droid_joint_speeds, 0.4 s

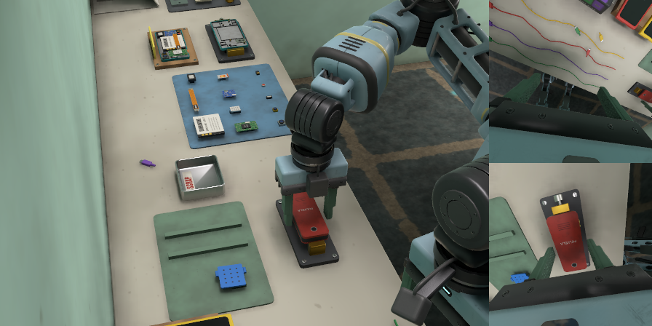R joints 56 110 -28 127 102 -76 129, 348 -463 47, 0 0 -100, -98 21 0, 62. L joints 153 5 -86 85 -61 98 -97, 430 -46 242, 0 0 -100, 0 -100 0, 110. Torso joints 310. Camera 777 227 805, -32 -71 -62, -91 42 -2

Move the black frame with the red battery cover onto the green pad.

[0.02, 0.02, -0.04, 0.01, 0.00, 0.04, -0.01, 0.67, 0.00, 0.00, 0.00, 0.00, 0.00, 0.00, 0.00, 0.00, 0.000]
